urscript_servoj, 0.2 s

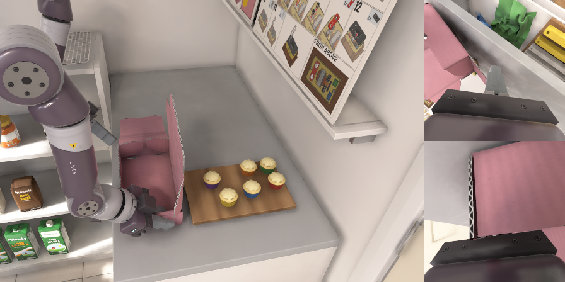R joints -11 37 47 98 -2 -47 19, 494 -95 30, 69 16 -71, 1 97 23, 13. L joints 31 41 41 122 -49 -65 19, 372 199 56, 67 -39 -63, 2 86 -52, 0. Torso joints 808. Base. Camera 453 -611 683, 20 75 -63, 97 -23 4
servoj([-0.1978, 0.6481, 0.8131, 1.7079, -0.0369, -0.8130, 0.3385]) # right
rq_move(219) # right
servoj([0.5408, 0.7144, 0.7102, 2.1342, -0.8535, -1.1309, 0.3230]) # left
rq_move(255) # left
set_torso([0.808])
set_base([0.000, 0.000, 0.0000])

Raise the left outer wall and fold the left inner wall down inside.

servoj([-0.2003, 0.6636, 0.8289, 1.6965, -0.0280, -0.8595, 0.3351]) # right
rq_move(242) # right
servoj([0.5985, 0.8689, 0.6898, 1.9970, -0.9974, -1.1814, 0.4408]) # left
set_base([0.000, 0.000, -0.0002])
